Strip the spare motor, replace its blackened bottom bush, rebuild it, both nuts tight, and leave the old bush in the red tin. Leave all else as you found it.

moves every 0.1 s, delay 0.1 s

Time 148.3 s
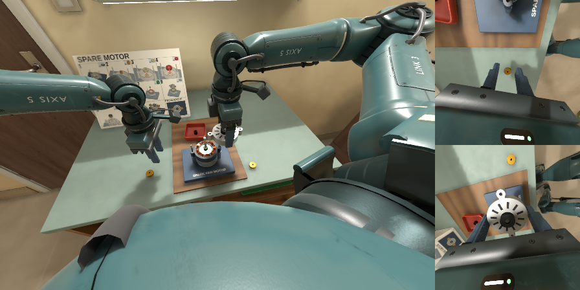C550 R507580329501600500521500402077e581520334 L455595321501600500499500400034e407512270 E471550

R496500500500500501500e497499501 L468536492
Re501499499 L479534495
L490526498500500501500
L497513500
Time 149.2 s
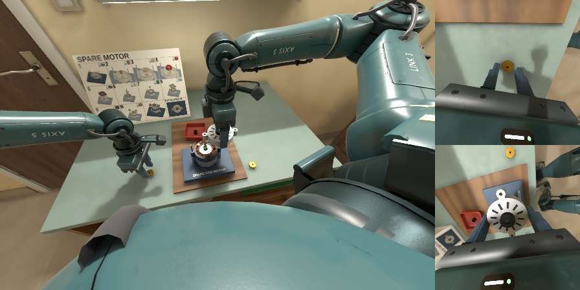C550 R503580328500600500521500402077e578519335 L441614318500600500499500400034e399522267 E471550

R477502502
R472507502
R475511502
R484511501
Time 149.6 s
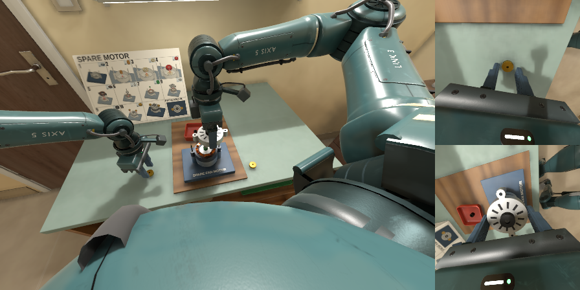C550 R495582329501600500521500402077e570518338 L442614318500600500499500400034e399522267 E471550

R491508500
R497506500
R499505500500499500500
R500503500
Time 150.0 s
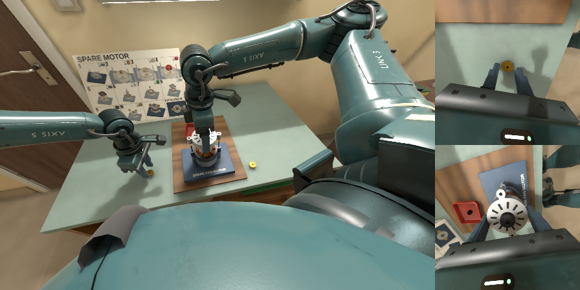C550 R491585329500600500521500402077e565519340 L442614318500600500499500400034e399522267 E471550

R500501500
hold
hold
R500503500
R500506500
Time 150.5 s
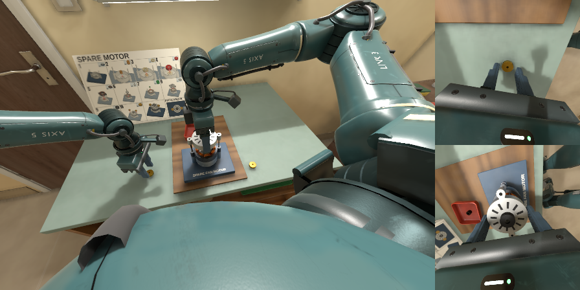C550 R491586329500600500522500402077e564520340 L441614318500600500499500400034e399522267 E471550

R500507500
R500505500
hold
hold
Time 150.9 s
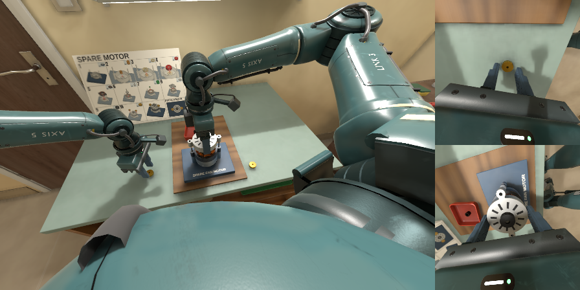C550 R491588329500600500522500402077e564521340 L441614318500600500499500400034e399522267 E471550

hold
R500507500 L500506500
R500514500 L500511500
R500516500 L500513500
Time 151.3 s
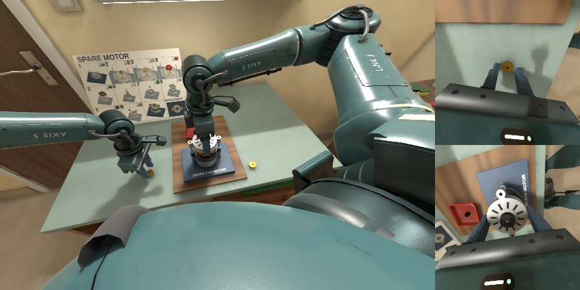C550 R491590329500600500521500402077e564521340 L442615318500600500499500400034e399522268 E471550

R500513500 L499511500
R500510500
R499508500
R499505500 L500500500
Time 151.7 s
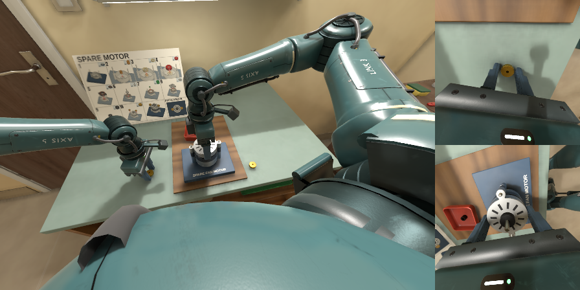C550 R491596329500600500521500402077e564524341 L441619318500600500499500400034e400525268 E471550

hold
hold
L500500500499500500466
hold
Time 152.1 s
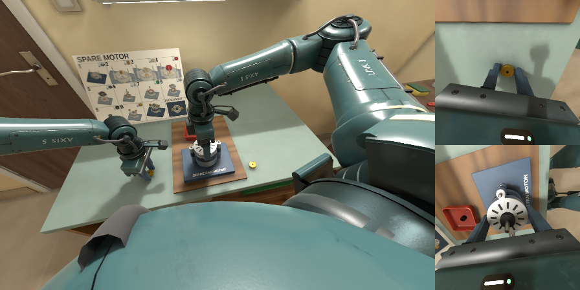C550 R491596329500600500522500402077e563525341 L441619318500600500499500400034e399525269 E471550

L500500500500500500500
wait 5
R500500500
hold
hold
hold
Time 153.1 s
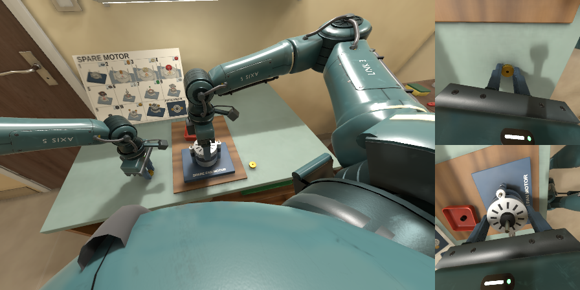C550 R491596329500600500521500402077e563525341 L441619318500600500499500400024e400525269 E471550

R500500500500500500520
hold
hold
hold
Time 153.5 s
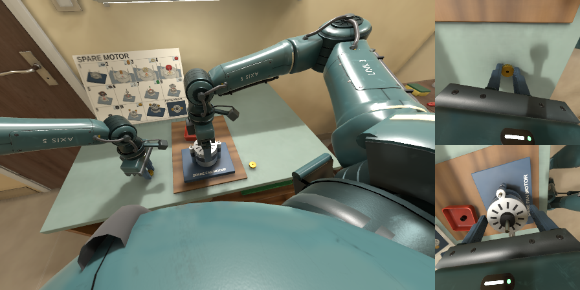C550 R491596329500600500522500402091e563525341 L441619318500600500499500400024e400525269 E471550

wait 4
R500495500
R500483500
R501471500
R504464500
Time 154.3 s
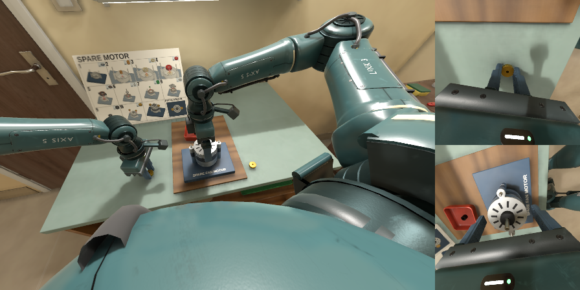C550 R491593329500600500521500402097e564523341 L441619318500600500499500400024e400525269 E471550

R509467499500494500500 L500495500
R514479499500477500500 L501481501
R521491499500461499460 L507466502500499500500
R528498498500453499460e528506492 L518458504500496500500
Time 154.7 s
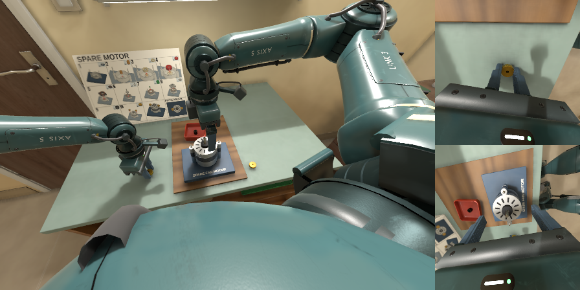C550 R494581329500600500528500404097e569519339 L441617318500600500499500400024e399523268 E471550

R532500498500450499460e532506489 L530458507500493500500
R533501498500449499460e533507487 L539462509500491500500
R532501498500449499460 L543466510500490499500
R531503498500449499464 L545468510500489499500
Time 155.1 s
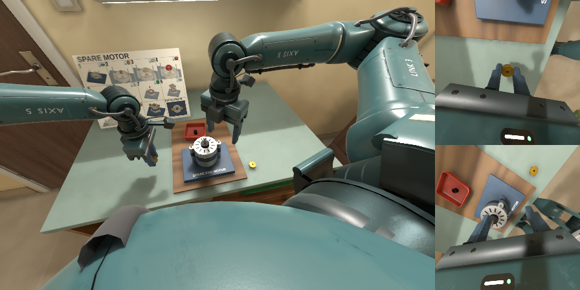C550 R507580328500600500587500451070e582522334 L452599321500600500508500400024e405514270 E471550

R531510498500449499500 L545470511500488500500
R532520498500451499500 L548474511500489500500
R532531498500453498500 L547480511500490500500
R529540498500457498500 L539487509500491500500
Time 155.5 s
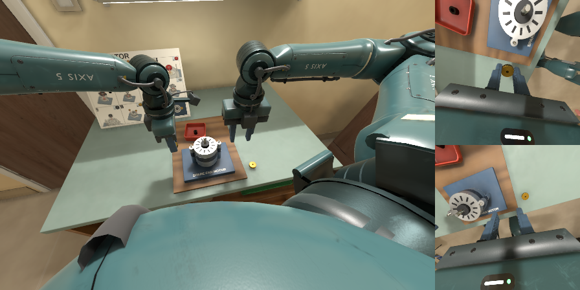C550 R520584327499600501598501521034e596529327 L471586325500600500524500403024e419508276 E471550

R526545498499459499500 L527493507500493500500
R523545498499460499500 L514497504
R519542498500466500500
R512536499501481500500
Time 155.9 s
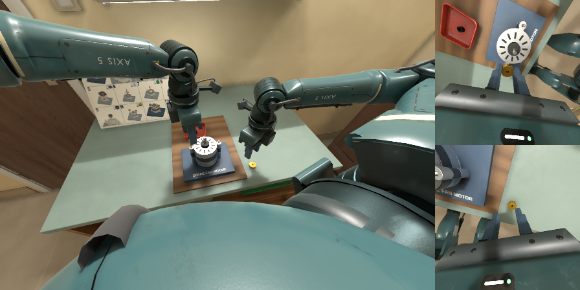C550 R531602326500600499568500573034e605536319 L484583328499600500533500406024e429508279 E471550

R506526500
R502513500
hold
R500500500500500500500
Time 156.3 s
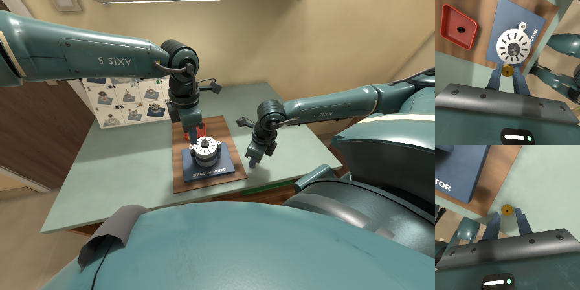C550 R535613326500600500555500583034e607538317 L484583328500600500533500406024e429508279 E471550

hold
hold
R499505500 L496507499
R498510500e496499506 L493513498
R499513500e495499505 L494513498
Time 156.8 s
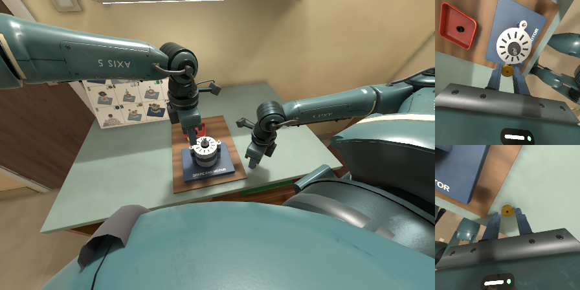C550 R535615326500600500555500583034e607539317 L483585327500600500533500406024e429508279 E471550

R499510500 L498508499
R501507499 L500506499
L500506500
R500500500
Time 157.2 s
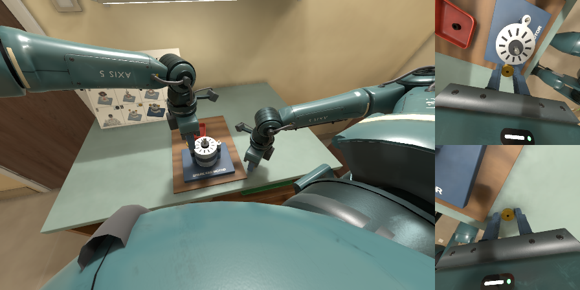C550 R535619326500600500555500583034e605539319 L482588327500600500533500406024e428510279 E471550

L500501500
hold
R500500500500500500466
hold
hold
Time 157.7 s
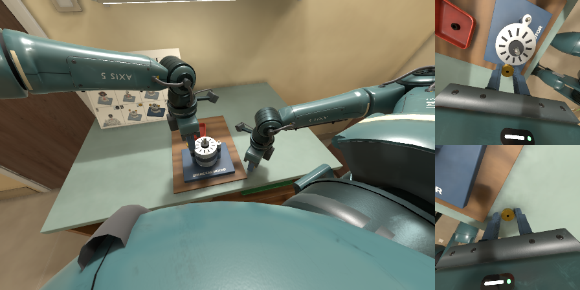C550 R535619326500600500555500583033e605539319 L482589327500600500533500406024e428510280 E471550

hold
hold
hold
L500503500
L500505500500504500500
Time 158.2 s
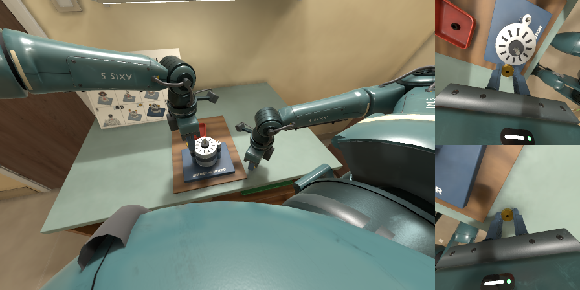C550 R535619326500600500555500583023e605539319 L482589327500600500533500406024e428510280 E471550

L500504500500524500500
L500502500500547500500
L500501500500558500500
L500501500500561500500
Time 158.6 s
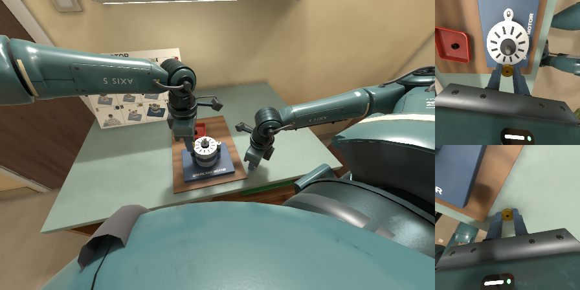C550 R535619326500600500555500583023e605539319 L482590327500600500489500401024e427513280 E471550

L500501500500561500500
L500501500500561500500
L500501500499561500500
L500501500499561500500
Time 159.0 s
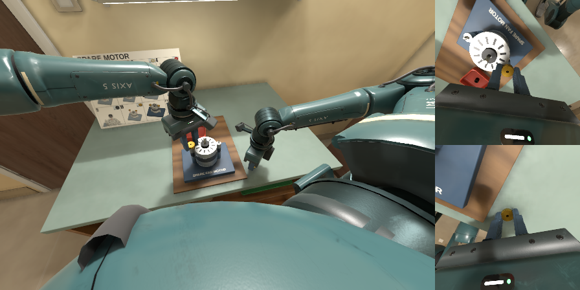C550 R535619326500600500555500583023e605539319 L482590327500600500417500445024e424517281 E471550

L500501500500561500500
L500502500500561500500
L500502501499561500500
L500502500499561500500
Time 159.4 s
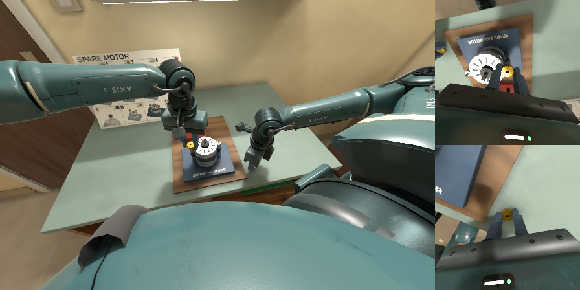C550 R535619326500600500555500583023e605539319 L482590327500600500404500529024e423521281 E471550

L500502500500561500500
L500502500500561500500
L501502500500561500500
L501502500500561500500
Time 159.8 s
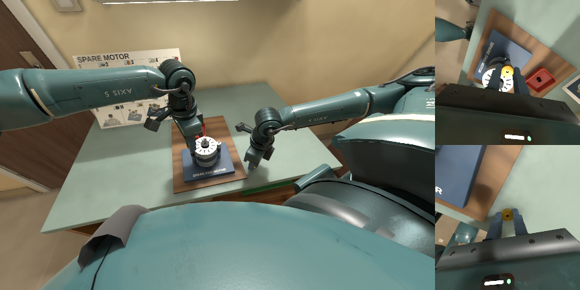C550 R535619326500600500555500583023e605539319 L482590327500600500451500587024e422525281 E471550

L501502500499561500500
L501502500499561500500
L500502500500562500500
L500502500500562500500
